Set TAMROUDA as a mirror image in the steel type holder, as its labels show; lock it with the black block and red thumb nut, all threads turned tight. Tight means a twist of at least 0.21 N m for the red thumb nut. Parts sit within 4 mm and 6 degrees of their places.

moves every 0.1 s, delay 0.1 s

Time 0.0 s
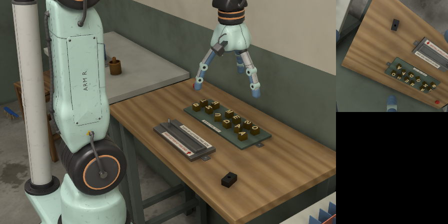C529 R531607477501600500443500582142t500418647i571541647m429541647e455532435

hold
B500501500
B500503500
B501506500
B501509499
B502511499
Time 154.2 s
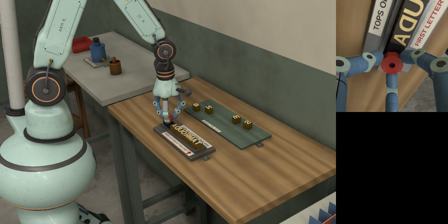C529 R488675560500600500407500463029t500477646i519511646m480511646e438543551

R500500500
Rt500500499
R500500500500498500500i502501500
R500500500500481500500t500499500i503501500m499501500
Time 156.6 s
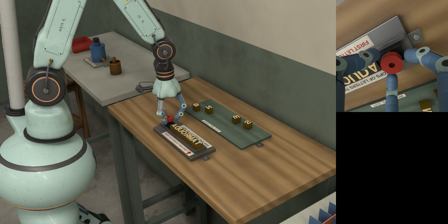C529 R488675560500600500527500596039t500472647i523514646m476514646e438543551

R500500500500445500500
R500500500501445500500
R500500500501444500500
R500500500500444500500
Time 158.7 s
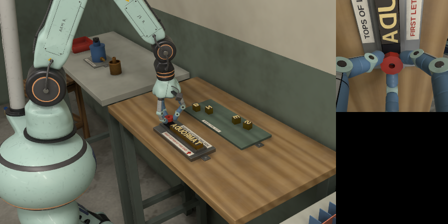C529 R488676560500600500400500505024t500480646i517510646m482511646e438543551

R500499500500519500500
R500499500500540500500
R500500500500552500500
R500499500500556500500t500527484i469480476m531480476
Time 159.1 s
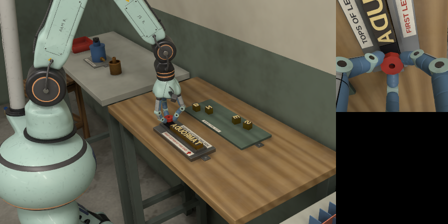C529 R488676560500600500410500543024t500480646i516511646m483511646e438543551

R500499500499556500500t500530482i466479472m534478472
R500500500499555500500t500532479i463477467m537476467
R500499500500555500500
R500499500500556500500m536476468
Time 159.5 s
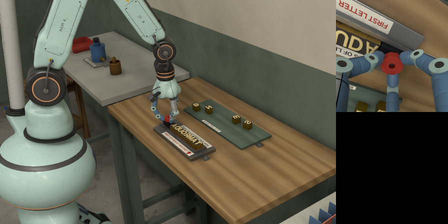C529 R488676560500600500472500596023t500481646i516510646m483511646e438543551

R500499500500555500500
R500499500500555500500
R500499500499556500500
R500499500499555500500
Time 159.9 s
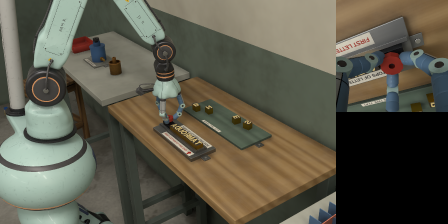C529 R488676560500600500553499585023t500481646i516510646m483511646e438543551

R500499500500556500500
R500499500500556500500
R500499500500556500500
R500499500500555500500
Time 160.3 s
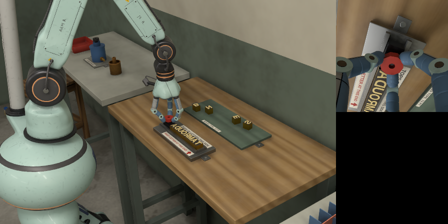C529 R488676560500600500598500518023t500481646i516510646m483511646e438543551

R500499500499555500500i464476468
R500499500499556500500
R500499500500556500500
R500499500500555500500
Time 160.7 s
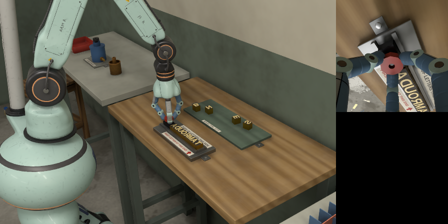C529 R488676560500600500580500440023t500481646i516510646m483511646e438543552

R500499500499556500500
R500499500499555500500
R500499500500556500500
R500499500500555500500m536475468
